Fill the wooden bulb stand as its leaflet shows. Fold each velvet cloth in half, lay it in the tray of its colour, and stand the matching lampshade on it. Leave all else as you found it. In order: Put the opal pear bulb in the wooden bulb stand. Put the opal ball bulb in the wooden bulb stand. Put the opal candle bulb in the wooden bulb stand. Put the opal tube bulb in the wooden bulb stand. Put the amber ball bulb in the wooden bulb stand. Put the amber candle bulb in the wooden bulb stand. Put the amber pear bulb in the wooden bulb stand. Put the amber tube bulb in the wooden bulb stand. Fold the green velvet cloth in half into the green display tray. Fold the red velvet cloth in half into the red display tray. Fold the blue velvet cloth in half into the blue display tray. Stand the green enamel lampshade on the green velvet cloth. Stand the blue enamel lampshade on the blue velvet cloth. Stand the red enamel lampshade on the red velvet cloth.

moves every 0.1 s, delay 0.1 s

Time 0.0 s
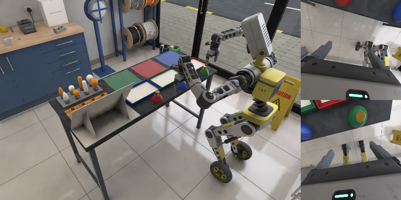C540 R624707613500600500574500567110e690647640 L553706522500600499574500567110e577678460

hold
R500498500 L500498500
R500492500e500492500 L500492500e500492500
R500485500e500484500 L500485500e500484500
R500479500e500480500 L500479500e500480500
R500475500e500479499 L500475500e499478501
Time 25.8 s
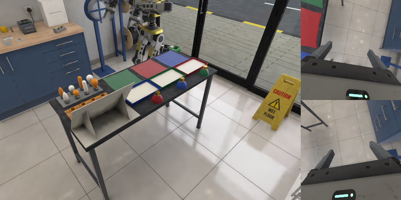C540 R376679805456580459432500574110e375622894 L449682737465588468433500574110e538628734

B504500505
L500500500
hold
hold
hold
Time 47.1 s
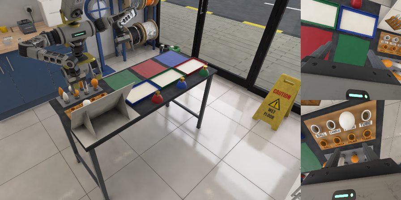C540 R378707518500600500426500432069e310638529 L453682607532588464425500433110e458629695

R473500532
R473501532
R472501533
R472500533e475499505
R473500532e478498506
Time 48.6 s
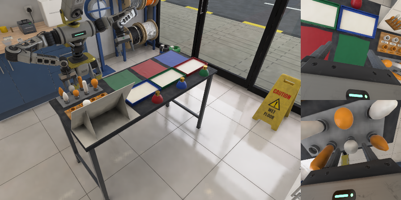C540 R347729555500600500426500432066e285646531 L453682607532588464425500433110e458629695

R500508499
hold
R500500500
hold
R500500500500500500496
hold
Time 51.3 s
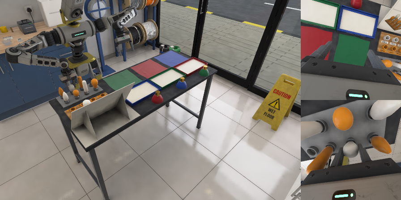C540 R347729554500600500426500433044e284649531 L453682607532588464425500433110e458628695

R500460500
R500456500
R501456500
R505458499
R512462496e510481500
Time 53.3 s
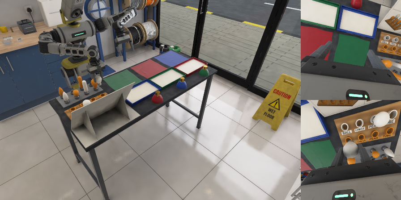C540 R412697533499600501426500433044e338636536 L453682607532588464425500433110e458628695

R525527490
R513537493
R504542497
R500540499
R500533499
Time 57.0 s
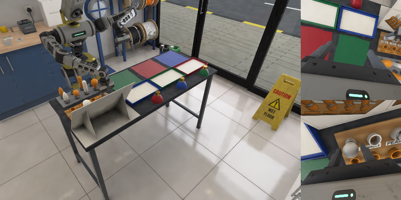C540 R421732529500600500426500433059e354658544 L453682607532588464425500433110e458628695

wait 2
R500491500
R500480500
R500468500499501499500
R499460500
R495457500500500500500
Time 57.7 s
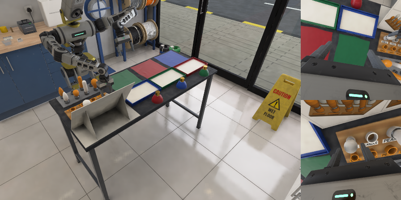C540 R421724529500600500426500433059e352653543 L453682607532588464425500433110e458628695

R489461500
R476475500
R462490499
R456498498
R456500499500500500497
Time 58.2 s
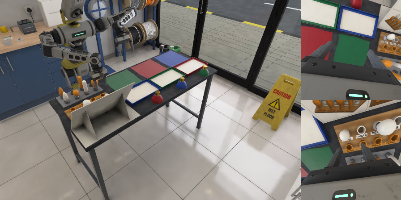C540 R411708529501600499426500433059e339642535 L453682607532588464425500433110e458629695

R456501499500500500497
R455501499e458494491
R455501499501500501500e458495494
R456500499e458499496
R456501499e457500499
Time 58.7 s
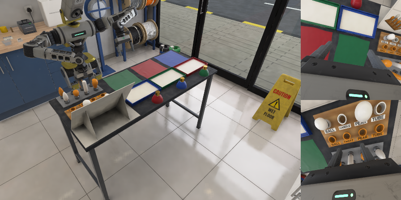C540 R386707528501600499426500433056e315639529 L453682607532588464425500433110e458628695

R456501499
R456500499
R456500499
R456501499
R458503499
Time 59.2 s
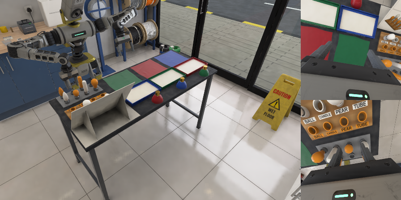C540 R361708527501600499426500433056e290640530 L453682607532588464425500433110e458629695

R466514500
R475527499
R487537499
R496541500e506507497
R500538500
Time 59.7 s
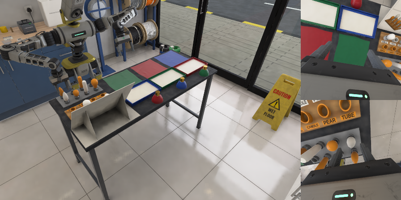C540 R345718527501600500426500433056e275647534 L453682607532588464425500433110e458629695

R501531500
R500524500
R500517500
R500509500
hold
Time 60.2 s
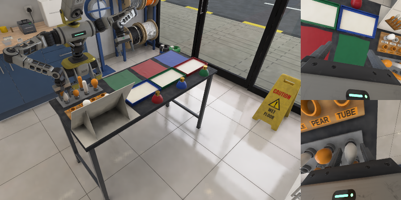C540 R345734527500600500426500433056e279650532 L453682607532588464425500433110e458629695

hold
hold
R501500500500500500496
hold
R500500500500500500496
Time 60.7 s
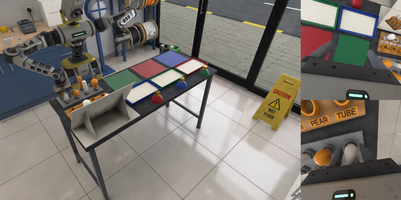C540 R345735527500600500426500433052e280650532 L453682607532588464425500433110e458629695

hold
R500500500500500500496
hold
R500500500500500500496
hold
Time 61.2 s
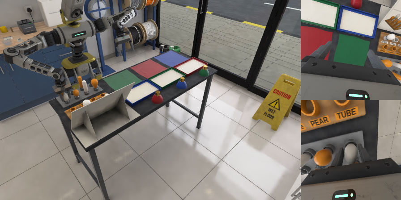C540 R345735527500600500426500433039e280650532 L453682607532588464425500433110e458629695

R500500500500500500496
hold
R500500500500500500496
hold
R500500500500500500496
hold
R500500500500500500496
hold
R500500500500500500505
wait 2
R500489500
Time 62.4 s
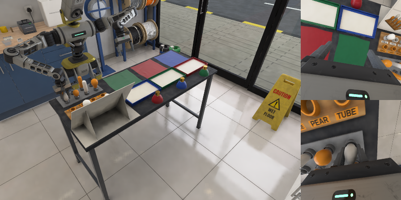C540 R345735527500600500426500433034e280650532 L453682607532588464425500433110e458629695

R500478500
R500467500
R500460500
R500457500
R501458500e497487503
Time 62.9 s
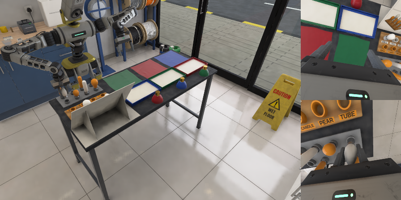C540 R345721527501600499426500433034e276647534 L453682607532588464425500433110e458629695

R509462499
R519469497
R530483494
R539494492
R543500492
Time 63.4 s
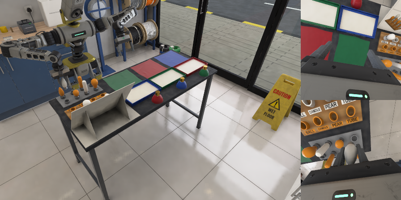C540 R353703525500600500426500433034e282640532 L453682607532588464425500433110e458628695

R543501492
R543500492
R543500492e542494498
R542500492
R542499492
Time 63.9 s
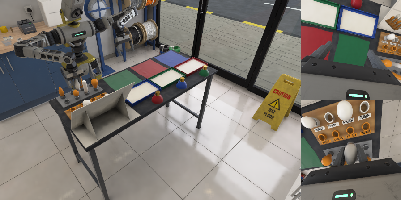C540 R377703521500600500426500433034e306637529 L453682607532588464425500433110e458628695

R542500492
R542502492
R540508492
R534516493
R521528495
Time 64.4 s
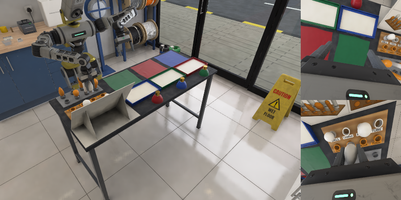C540 R401705517500600500426500433034e331640532 L453682607532588464425500433110e458628695

R508538498
R501538499
R499532499500500500500
R499524500
R500516500
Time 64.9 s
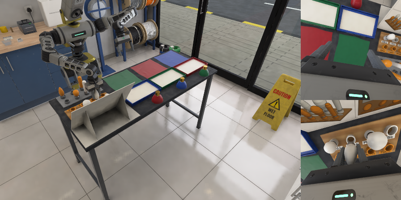C540 R406722516500600500426500433034e339650534 L453682607532588464425500433110e458629695

R500508500
hold
hold
hold
R500501500
R500503500
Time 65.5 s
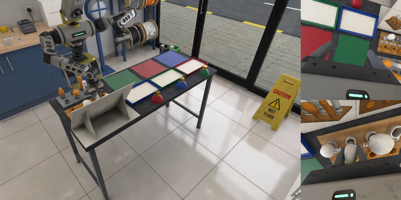C540 R406727516500600500426500433034e339653535 L453682607532588464425500433110e458629695

R500505500
R500505500
R500505500
R499506499
R499506499
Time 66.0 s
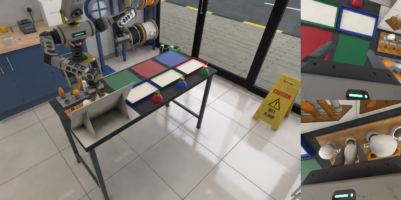C540 R406729516500600500426500433034e340654535 L453682607532588464425500433110e458629695

R500505500
R500505500
R500506500
R500506500500499500500
R500505500
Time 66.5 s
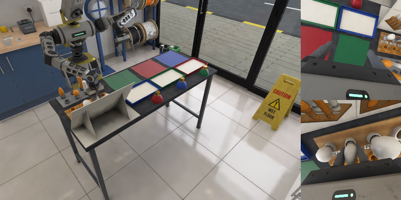C540 R406732516500600500426500433034e340656535 L453682607532588464425500433110e458629695

R500505500
R500505500
R500505500
R500504500
hold
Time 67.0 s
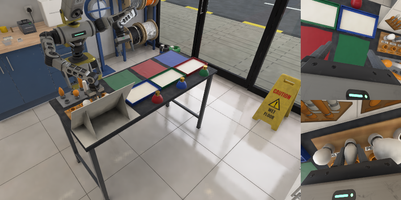C540 R406735516500600500426500432034e340658535 L453682607532588464425500433110e458629695

hold
R500500500
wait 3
R500500500500500500515
hold
hold
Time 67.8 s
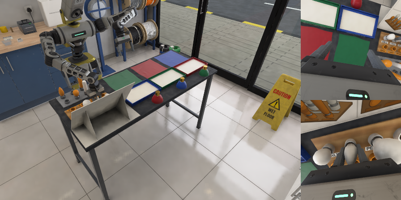C540 R406735516500600500427500432047e340658535 L453682607532588464425500433110e458629695

hold
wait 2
R500491500
R500480500
R500468500500501500500
R500459500
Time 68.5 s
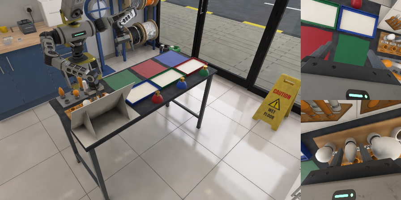C540 R406731516500600500427500432049e340655535 L453682607532588464425500433110e458629695

R500455500
R498457502
R491465511
R484475521
R477487528
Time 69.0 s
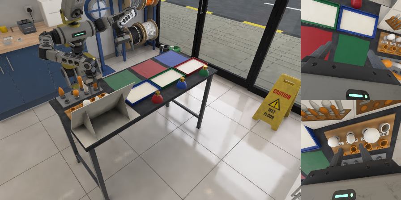C540 R404709518500600500426500433049e334643533 L453682607532588464425500433110e458629695

R473496533e470489493
R472500534e472490495
R472501535
R472501535
R471501535
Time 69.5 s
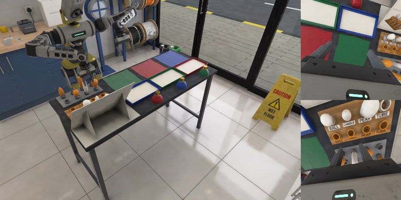C540 R390705535500600499426500433049e319638530 L453682607532588464425500433110e458629695

R471503535
R474508533
R482522523e494504499
R490535512
R496536505
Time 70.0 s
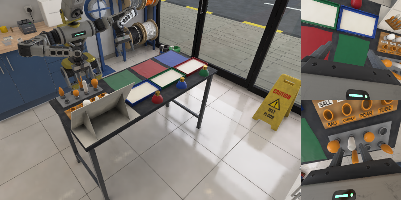C540 R376710552500600499426500433049e310638529 L453682607532588464425500433110e458629695

R499532502
R500525500
R500518500
R500509500
hold
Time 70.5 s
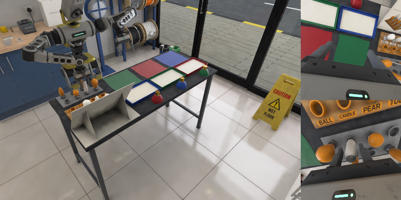C540 R375725554500600500426500433049e313645528 L453682607532588464425500433110e458629695

hold
hold
R500499500500500500496
hold
hold
R500500500500500500496
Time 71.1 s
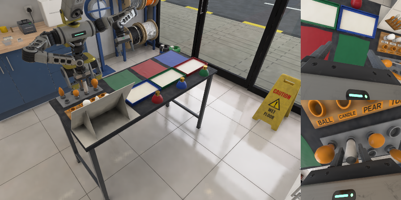C540 R375726554500600500426500433045e313645528 L453682607532588464425500433110e458629695

hold
R500500500500500500496
hold
R500500500500500500496
hold
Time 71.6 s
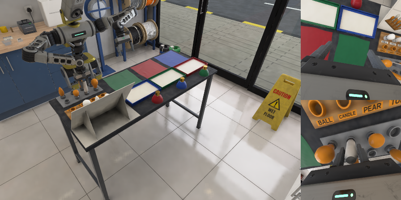C540 R375726554500600500426500433037e313645528 L453682607532588464425500433110e458629695

R500500500500500500496
hold
R500500500500500500496
hold
R500500500500500500496
R500500500500500500505
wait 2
R500490500
R500478500
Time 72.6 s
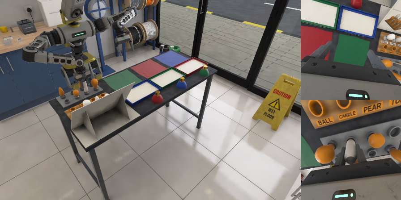C540 R375726554500600500426500433029e313645528 L453682607532588464425500433110e458629695

R501467500
R500461500
R500458500e492479503
R500458498e493479504
R500465488e491485503
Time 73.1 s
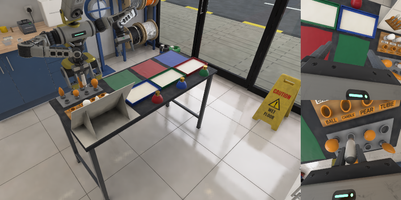C540 R375708554500600500426500433029e309637529 L453682607532588464425500433110e458629695

R501474476
R501486465
R501496459
R501501457
R501501457
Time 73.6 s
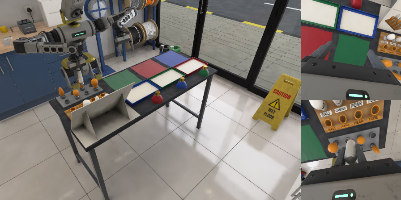C540 R375696539500600501426500433029e304634529 L453682607532588464425500433110e458628695

R501500457
R501500457
R501500457
R501500457e509500500
R501500457
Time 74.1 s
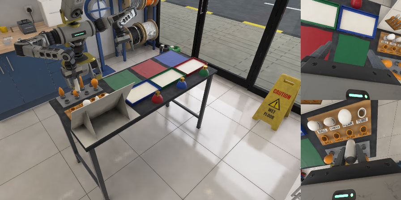C540 R376696515500600501426500433029e305637529 L453682607532588464425500433110e458628695

R501500457
R501505459
R501511462
R501525475
R501536489
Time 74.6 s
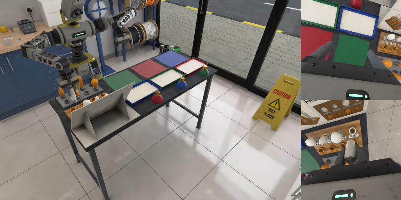C540 R377698492500600501426500433029e315640529 L453682607532588464425500433110e458628695

R501537496
R500531499
R500523501
R500516501
R500509500
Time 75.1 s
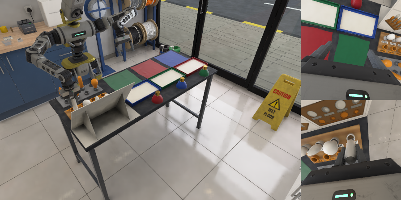C540 R377716489500600500426500433029e317648528 L453682607532588464425500433110e458628695

hold
hold
hold
R500500500
R500503500
R500505500
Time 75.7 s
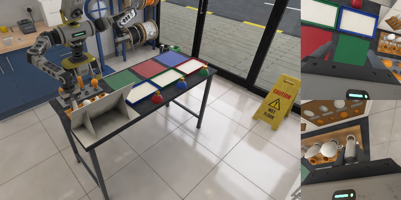C540 R377718489500600500426500433029e318649528 L453682607532588464425500433110e458628695

R500505500
R500505500
R500505500
R500506500
R500506501
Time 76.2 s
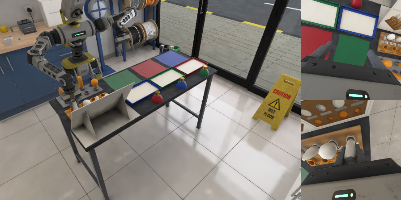C540 R377721489500600500426500433029e318651528 L453682607532588464425500433110e458628695

R500506501
R500505500
R500505500
R500505500
R500506500
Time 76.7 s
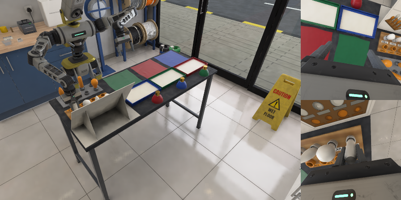C540 R377724489500600500426500433029e318652528 L453682607532588464425500433110e458628695

R500505500
R500504500
hold
R500502500
hold
hold
R500500500
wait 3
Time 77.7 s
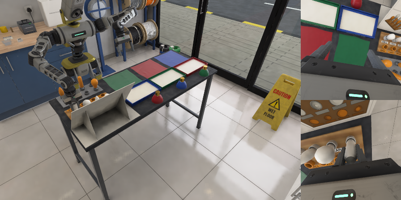C540 R377726489500600500426500433029e319653528 L453682607532588464425500433110e458629695

R500500500500500500515
hold
hold
hold
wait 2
R500491500
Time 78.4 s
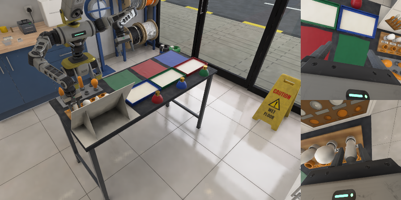C540 R377726489500600500426500433044e319653528 L453682607532588464425500433110e458628695

R500480500
R500469500
R500462501
R498461507
R495467516500500500505
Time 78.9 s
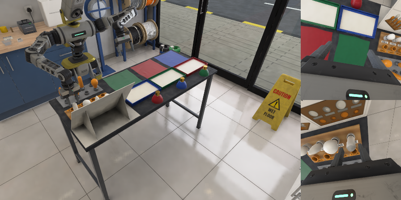C540 R377711490500600500426500433044e317647528 L453682607532588464425500433110e458628695

R491480527
R489493536500500500503
R487499540
R487501541501500500504e476495502
R487501540
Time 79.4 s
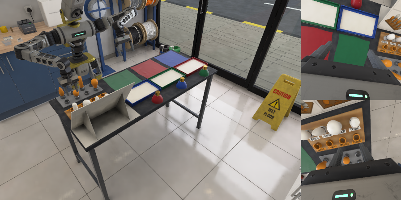C540 R371704507500600499426500433057e303642528 L453682607532588464425500433110e458628695

R487501541501500500503
R487500541
R488501541501500501504
R488502540
R488506538
